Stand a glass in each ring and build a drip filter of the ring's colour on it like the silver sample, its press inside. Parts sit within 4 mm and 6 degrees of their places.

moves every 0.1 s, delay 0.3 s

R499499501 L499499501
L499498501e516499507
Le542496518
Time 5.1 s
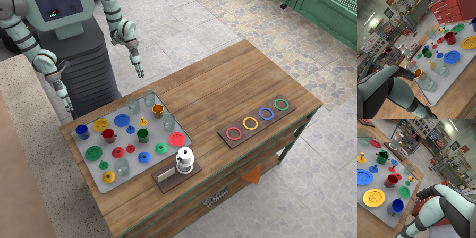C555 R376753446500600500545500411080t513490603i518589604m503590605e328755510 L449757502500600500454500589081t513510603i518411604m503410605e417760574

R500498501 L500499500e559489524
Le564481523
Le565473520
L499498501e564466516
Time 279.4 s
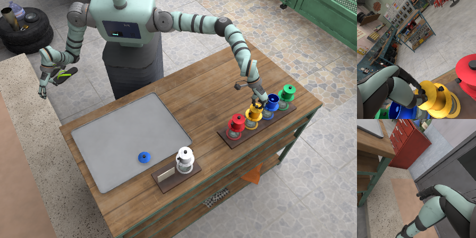C555 R327795498500600500456500410080t513490603i518589604m503590605e338800574 L594762447500600501421500562010t514477605i514447606m505462553e556717534

L450491484500510500500m500500502
L441497480500512500500m500500502
L438502479500513501500e494508483
L438507480500513501500
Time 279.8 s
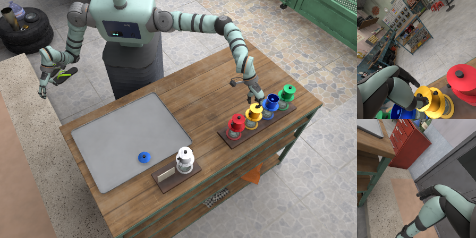C555 R327795499500600500456500410080t513490603i518589604m503590605e338800574 L585756444500600500425500567017t513481605i513441606m505462559e556715534

L439512480500513501500m500500501
L440515480500513501500
L440517480500512500500m500501501
L440518481500512500500
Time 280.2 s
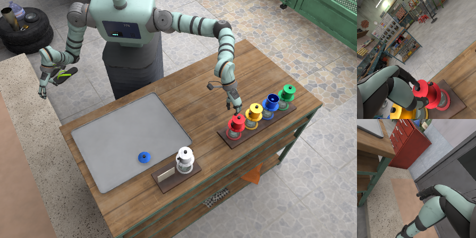C555 R327795498500600500456500410080t513490603i518589604m503590605e338801573 L559757435500600500439500579017t513481605i513441606m506463561e554719528

L439517480500513501500
L439517480499513501500
L440518481499512500500
L440518481499512500500
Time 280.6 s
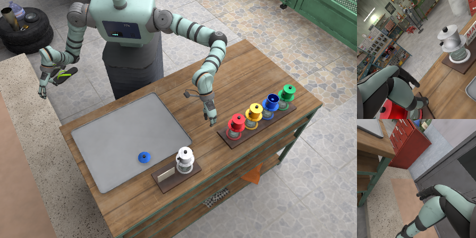C555 R327795498500600500456500410080t513490603i518589604m503590605e338801574 L532765426501600501455500589017t513481605i513441606m506463562e548727517

L440517480500513501500
L440517480500513501500
L441517480499512500500
L441518481499512500500
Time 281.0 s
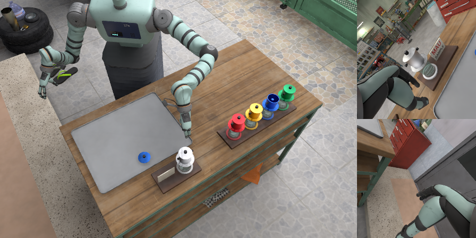C555 R327795498500600500456500410080t513490603i518589604m503590605e338801574 L506774416500600500473500596017t513481605i513441606m506463562e536736504

L443518482499512500500e452508480
L451517484499511500500
L461516487498508501500
L477512493498505501500
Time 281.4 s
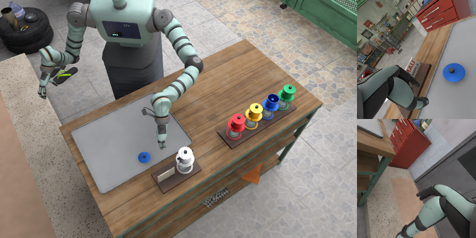C555 R327795498500600500456500410080t513490603i518589604m503590605e338801574 L479782407500600501492499600017t513481605i513441606m506463562e518743493

L492507497499502500500
L499502500
hold
hold
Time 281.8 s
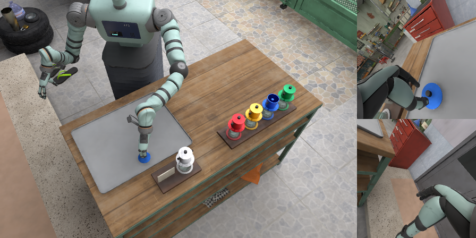C555 R327795498500600500456500410080t513490603i518589604m503590605e338800574 L461790401500600501505499600017t513481605i513441606m506463562e502745488

hold
hold
hold
L502499501
L503499502
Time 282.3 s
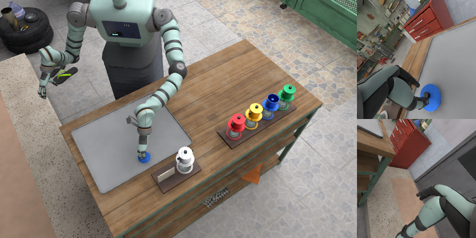C555 R327795498500600500456500410080t513490603i518589604m503590605e338800574 L461790400500600500505500600017t513481605i513441606m506463562e501745488

hold
hold
hold
L500500501t500495500i500506500
L500503501
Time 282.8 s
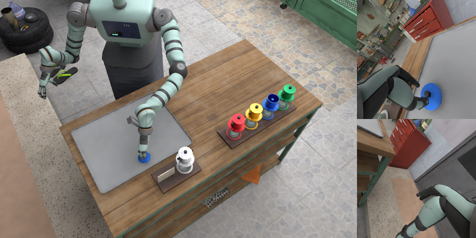C555 R327795498500600500456500410080t513490603i518589604m503590605e338800574 L462791401500600500505500600017t513481605i513441606m506463562e502745488

L500508501t500495500i500507500
L500512501t500495500i501507500
L500510501i501507500
L500506501t500495500i501507500
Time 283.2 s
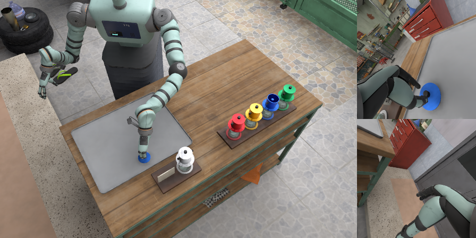C555 R327795498500600500456500410080t513490603i518589604m503590605e338800574 L461792400500600500505500600010t513477605i513446606m506463562e501746488

Lt500499499i500503499
Lt500494498i501506497
Lt501490497i502510496m500500497
Lt501488497i502511496
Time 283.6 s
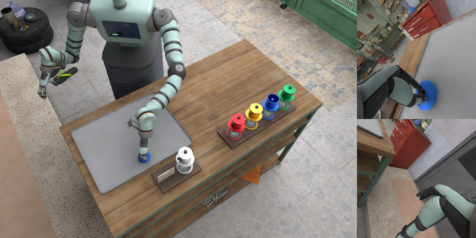C555 R327795498500600500456500410080t513490603i518589604m503590605e338800574 L461797400500600500505500600005t513474605i513451607m506463562e500748488

hold
Lm500500497
hold
Lm500500497
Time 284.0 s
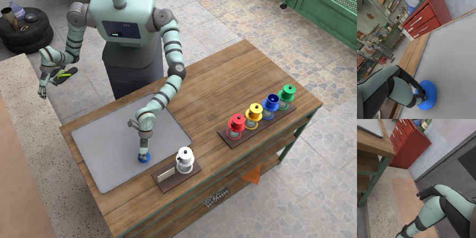C555 R327795498500600500456500410080t513490603i518589604m503590605e338800574 L461797400500600500505500600003t513473604i514452606m506463559e500748488

hold
L501495502m500500497
L503490503
L510481506500498500500
L521475509500496500500m500499498
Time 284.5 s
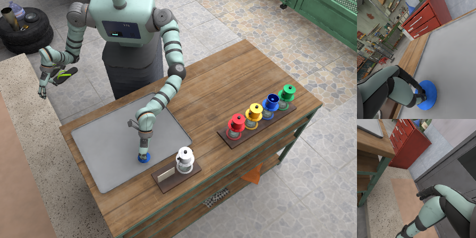C555 R327795498500600500456500410080t513490603i518589604m503590605e338800574 L461797400500600500505500600003t513473604i514452606m506463556e500748488

L536474515500493500500
L549475520500490500500
L555475523500489501500e546486518
L558476524501488501500
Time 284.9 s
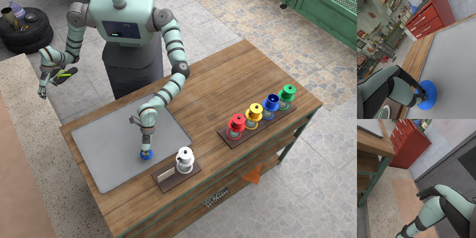C555 R327795498500600500456500410080t513490603i518589604m503590605e338800574 L466790402500600500502500600003t513473604i514452606m506463554e506746489

L559477524501488500500
L558477524501488500500
L558477524501487500500
L559477524501487500500
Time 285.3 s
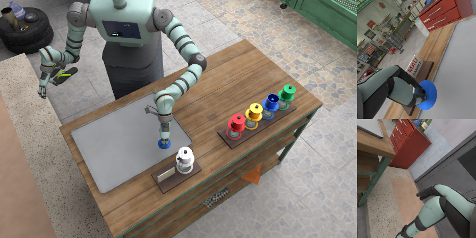C555 R327795498500600500456500410080t513490603i518589604m503590605e338800574 L489780411500600499486501599004t513473604i514452606m506462553e527740498

L559476524501488500500
L558476524501488500500
L558476524501488500500
L558477524501488500500t502489497
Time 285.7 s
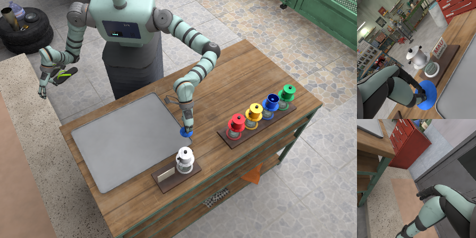C555 R327795498500600500456500410080t513490603i518589604m503590605e338800574 L514770421500600499467501595004t513473604i514452606m506462553e543732510

L558476524501487499500
L558477524501487499500
L558480524500488500500
L558485524500488500500
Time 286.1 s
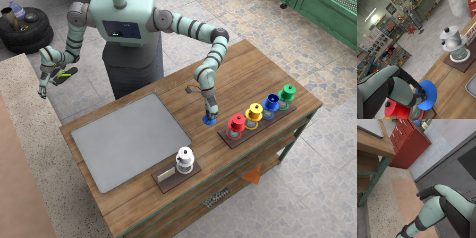C555 R327795498500600500456500410080t513490603i518589604m503590605e338800574 L540761431499600500451500587004t513473604i514452606m506462553e552722524

L559491525500487499500
L560495525500487499500
L560497525501487499500
L560498525501487499500
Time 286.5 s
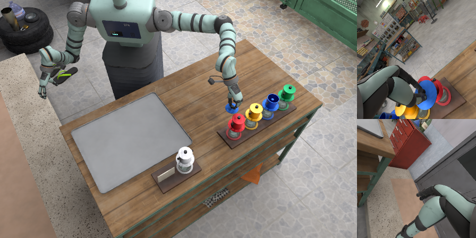C555 R327795499500600500456500410080t513490603i518589604m503590605e338800574 L566753442499600500435500576003t513473604i514452606m506462553e556714535

L559501525500487499500
L557503524500488499500
L550507521500490499500
L538510517500492499500
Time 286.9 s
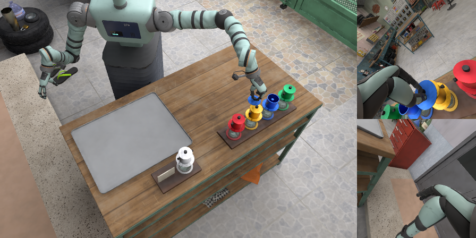C555 R327795498500600500456500410080t513490603i518589604m503590605e338800574 L593752452499600500422499562003t513473604i514452606m506462553e556710539

L522508511500494499500
L509505505
hold
hold
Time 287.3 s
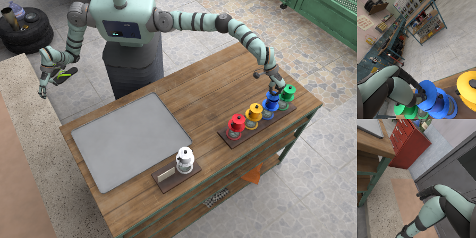C555 R327795498500600500456500410080t513490603i518589604m503590605e338800574 L615755461499600500413499549003t513473604i514452606m506462553e557715537

hold
hold
hold
hold
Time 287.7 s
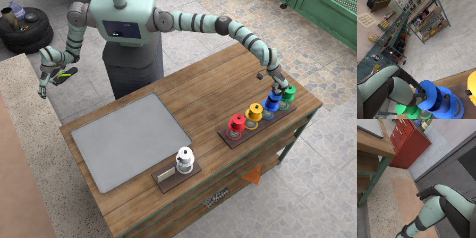C555 R327795498500600500456500410080t513490603i518589604m503590605e338800574 L618757462500600500412500547003t513473604i514452606m506462553e556716536

L497498501
hold
hold
L498499502
L498501502
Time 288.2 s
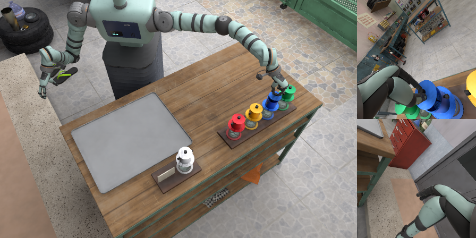C555 R327795498500600500456500410080t513490603i518589604m503590605e338800574 L618757462500600500412500547003t513473604i514452606m506462553e557716536

L498504503
L498506504
L498506504
L498506503
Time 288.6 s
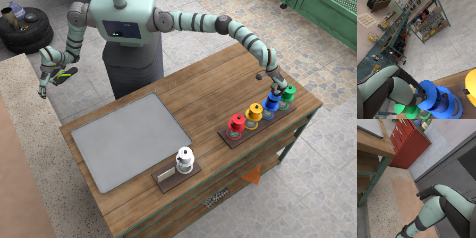C555 R327795498500600500456500410080t513490603i518589604m503590605e338800574 L617758462500600500412500547003t513473604i514452606m506462553e557716536

L499504502
L499502501
hold
hold
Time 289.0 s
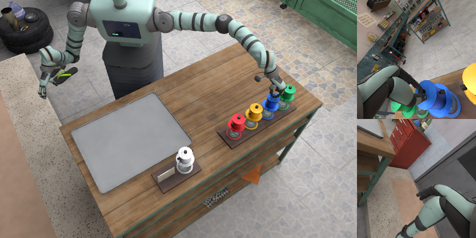C555 R327795498500600500456500410080t513490603i518589604m503590605e338800574 L617762463500600500412500547003t513473604i514452606m506462553e557716538

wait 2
Lt502492497i501508497
Lt500497499i500503499
Lt500501500i500499500
Lt500501500i500499500
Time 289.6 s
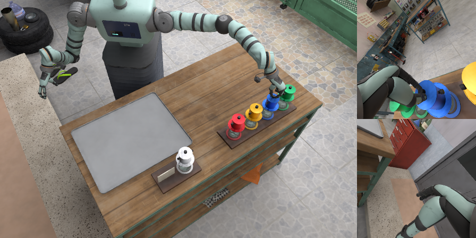C555 R327795498500600500456500410080t513490603i518589604m503590605e338800574 L617762463500600500412500547003t513473604i514452606m506462553e557716538

Lt500502500i500498500
Lt500502500i500498500
Lt500505500i500493500m500500501
Lt499510500i499488500m500500502
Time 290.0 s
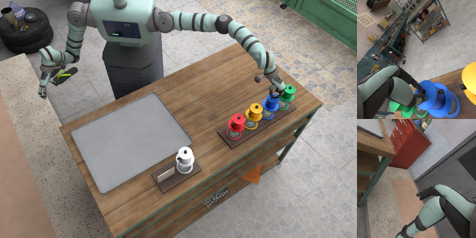C555 R327795498500600500456500410080t513490603i518589604m503590605e338800574 L617762463500600500412500547006t514475605i514450606m506462553e557716538

Lt499514500i499485500m500501506
Lt499517500i499483500m500500505
Lt500515500i500485500m500500505
Lt500509500m500500505
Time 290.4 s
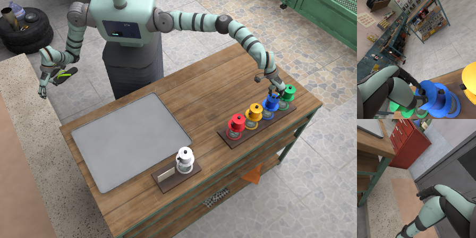C555 R327795498500600500456500410080t513490603i518589604m503590605e338800574 L617762463500600500412500547014t513480605i513443606m506462553e557716538

Li500496499
Lt500501500
hold
hold
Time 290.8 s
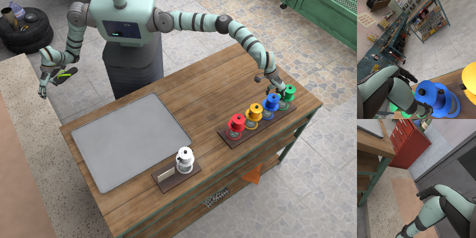C555 R327795498500600500456500410080t513490603i518589604m503590605e338800574 L617762463500600500412500547041t512497605i513425606m506463560e557716538

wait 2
L499497501
L499495501
L499492502
L499484503
L497476503
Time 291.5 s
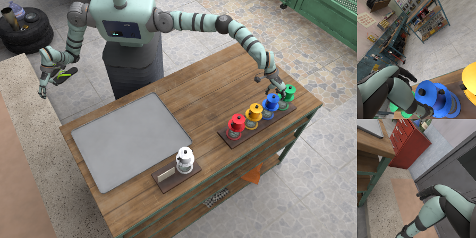C555 R327795498500600500456500410080t513490603i518589604m503590605e338800574 L617762463500600500412500547042t513498605i513424605m506463562e557716538

L490473508
L482474514
L472478522
L463483529e487453536
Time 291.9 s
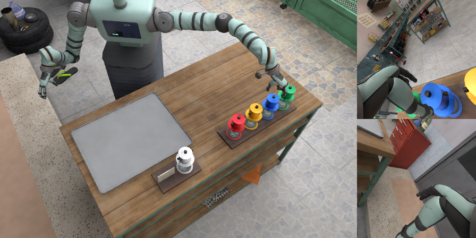C555 R327795498500600500456500410080t513490603i518589604m503590605e338800574 L616755463500600500412500547042t513498605i513424605m506463562e557714538

L457486533e483455537
L457487534
L460488532
L465490528
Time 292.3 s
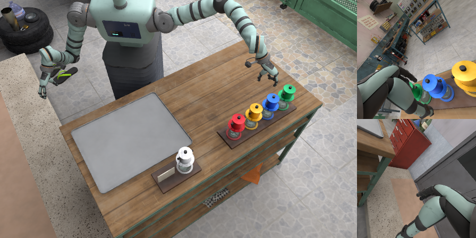C555 R327795499500600500456500410080t513490603i518589604m503590605e338800574 L603747473501600500412501547042t513498605i513424605m506463562e553696551

L476493519
L487496510
L494498505
hold
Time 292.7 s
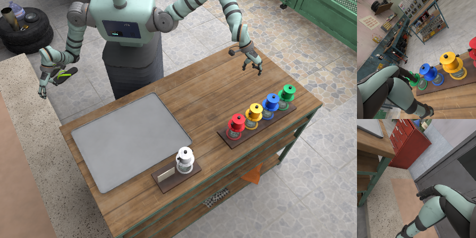C555 R327795499500600500456500410080t513490603i518589604m503590605e339800574 L587743486501600499412501547042t513498605i513424605m506463562e544681565

hold
hold
hold
hold
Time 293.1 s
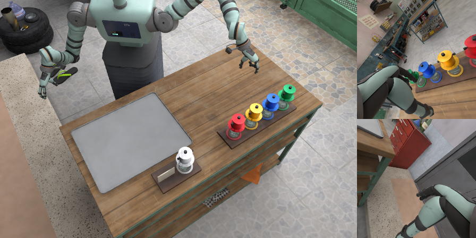C555 R327795498500600500456500410080t513490603i518589604m503590605e339800574 L585742487500600500412500547042t513498605i513424605m506463562e542678567

hold
hold
hold
hold
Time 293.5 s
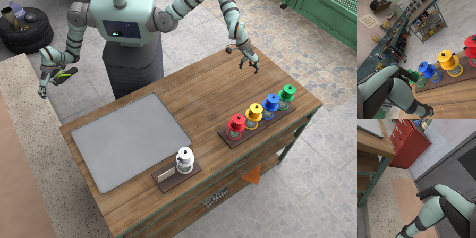C555 R327795498500600500456500410080t513490603i518589604m503590605e339800574 L585742487500600500412500547042t513498605i513424605m506463562e542679567

hold
hold
hold
hold
